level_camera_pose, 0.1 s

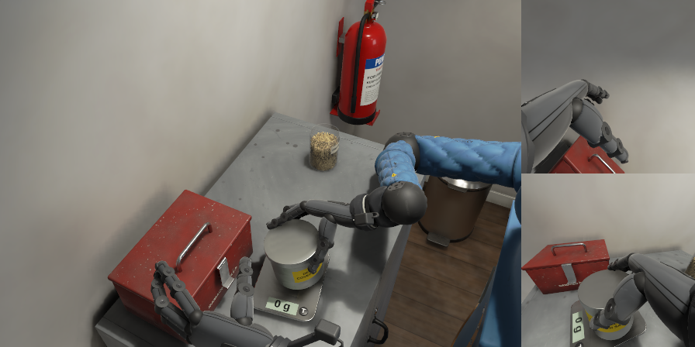R 33 722 523, -56 76 -33, -58 -7 81, 96, tips 17 -6 123, 29 110 122, 6 104 125, -17 97 122. L -102 544 357, -29 -1 96, 92 27 28, 96, tips 17 13 122, 29 -106 124, 6 -107 125, -18 -107 121. Camera 1732, -3 71 71, 100 5 0
R508681381444576467442493581096t500500500i500500500m500500500r500500500 L475636339471499596592527528096t500500500i500500500m500500500r500500500

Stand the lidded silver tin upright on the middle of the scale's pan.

R508682382441574467442490581081t500543497i498460506m500471498r499492501
